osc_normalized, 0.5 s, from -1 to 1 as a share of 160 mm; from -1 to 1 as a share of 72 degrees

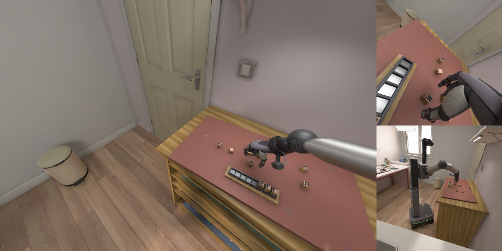R 462 -269 915, -4 -3 -100, 84 54 -5, 39, tips 13 4 105, 12 74 105, 5 37 62, -8 34 55. Base. Head 0 40. Camera 135 -2 1373, 77 0 -64, 0 -100 0

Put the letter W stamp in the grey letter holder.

[-0.003, 0.005, 0.019, -0.106, 0.067, 0.582, 0.03, 0.000, 0.000, 0.000, 0.000, 0.000, 0.000, 0.000, 0.000, 0.000, 0.000, 0.000, 0.000, 0.000, 0.000, 0.000, 0.000, 0.000]
